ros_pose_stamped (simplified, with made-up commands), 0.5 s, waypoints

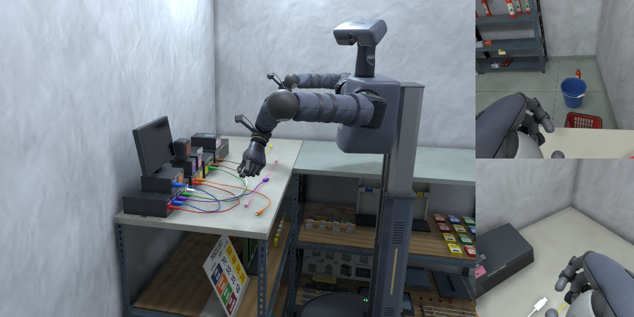R 444 -440 244, 42 28 -86, 38 -92 -11, 13, tips 17 27 106, 18 67 107, 6 44 74, -10 40 66, -21 39 59. L 496 239 152, 49 13 -86, 25 -97 0, 14, tips 17 -27 106, 17 -67 108, 7 -44 74, -10 -40 66, -21 -39 60. Base. Camera 356 1632 636, 10 -95 -29, -99 -10 0
right_pose: {position: {x: 0.4436, y: -0.4399, z: 0.2441}, orientation: {x: -0.949, y: -0.175, z: -0.240, w: 0.105}}
right_gripper: {position: 0.0132}
right_thumb: {thumb_x: 0.0174, thumb_y: 0.0269, thumb_z: 0.1060}
right_index: {index_x: 0.0177, index_y: 0.0666, index_z: 0.1075}
right_middle: {middle_x: 0.0061, middle_y: 0.0436, middle_z: 0.0743}
right_ring: {ring_x: -0.0097, ring_y: 0.0400, ring_z: 0.0658}
right_little: {little_x: -0.0210, little_y: 0.0395, little_z: 0.0592}
left_pose: {position: {x: 0.4963, y: 0.2390, z: 0.1522}, orientation: {x: -0.957, y: -0.121, z: -0.260, w: 0.033}}
left_gripper: {position: 0.0139}
left_thumb: {thumb_x: 0.0171, thumb_y: -0.0265, thumb_z: 0.1064}
left_index: {index_x: 0.0171, index_y: -0.0673, index_z: 0.1082}
left_middle: {middle_x: 0.0066, middle_y: -0.0436, middle_z: 0.0740}
left_ring: {ring_x: -0.0095, ring_y: -0.0404, ring_z: 0.0657}
left_little: {little_x: -0.0211, little_y: -0.0388, little_z: 0.0599}
base: {forward: 0.0000, left: 0.0000, turn_left: 0.000}

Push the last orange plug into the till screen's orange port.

right_pose: {position: {x: 0.4138, y: -0.3850, z: 0.2757}, orientation: {x: -0.856, y: -0.447, z: -0.220, w: 0.135}}
right_thumb: {thumb_x: 0.0173, thumb_y: 0.0268, thumb_z: 0.1060}
right_index: {index_x: 0.0176, index_y: 0.0666, index_z: 0.1074}
right_middle: {middle_x: 0.0066, middle_y: 0.0431, middle_z: 0.0745}
right_ring: {ring_x: -0.0098, ring_y: 0.0399, ring_z: 0.0657}
right_little: {little_x: -0.0210, little_y: 0.0396, little_z: 0.0590}
left_pose: {position: {x: 0.4201, y: 0.1791, z: 0.0908}, orientation: {x: -0.878, y: -0.402, z: -0.237, w: 0.106}}
left_gripper: {position: 0.0138}
left_thumb: {thumb_x: 0.0171, thumb_y: -0.0267, thumb_z: 0.1064}
left_index: {index_x: 0.0170, index_y: -0.0671, index_z: 0.1082}
left_middle: {middle_x: 0.0066, middle_y: -0.0436, middle_z: 0.0741}
left_ring: {ring_x: -0.0095, ring_y: -0.0400, ring_z: 0.0654}
left_little: {little_x: -0.0209, little_y: -0.0388, little_z: 0.0600}
base: {forward: 0.0000, left: 0.0000, turn_left: -0.001}
